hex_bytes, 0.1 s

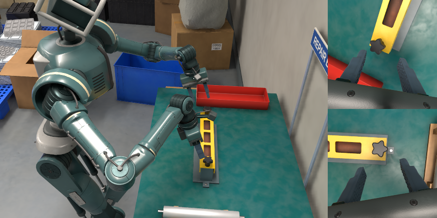R 128 862 946, 33 94 1, 18 -5 -98, 60. L 161 860 1274, 32 94 -8, -95 32 -2, 55. Base. Camera 1827, 0 59 81, 100 0 0

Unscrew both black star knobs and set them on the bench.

81580181A8057C282C87D7FD7DD833788801887897800800800
